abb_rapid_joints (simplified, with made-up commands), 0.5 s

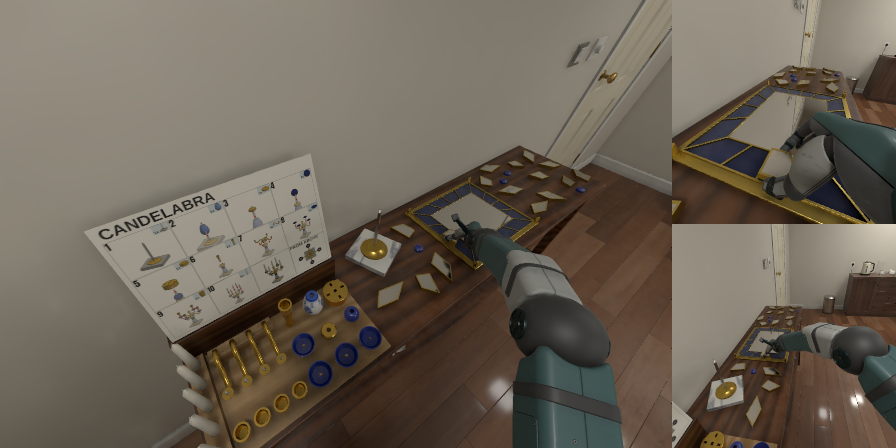R joints -40 64 61 7 53, 651 546 829, -3 60 -80, 100 1 -3, 26, tips 15 17 124, 15 73 125, 6 45 63. Torso joints 561. Base. Head 57 46. Camera -16 241 1514, 38 59 -72, 84 -54 0
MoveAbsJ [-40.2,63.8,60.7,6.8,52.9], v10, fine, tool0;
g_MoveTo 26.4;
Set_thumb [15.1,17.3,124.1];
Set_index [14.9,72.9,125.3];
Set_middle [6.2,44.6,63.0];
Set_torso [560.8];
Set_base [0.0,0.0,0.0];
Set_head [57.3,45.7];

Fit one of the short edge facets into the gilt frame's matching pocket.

MoveAbsJ [-39.9,64.5,59.6,7.3,52.7], v10, fine, tool0;
g_MoveTo 12.1;
Set_thumb [15.3,28.7,123.3];
Set_index [16.2,62.7,123.6];
Set_head [57.2,45.7];
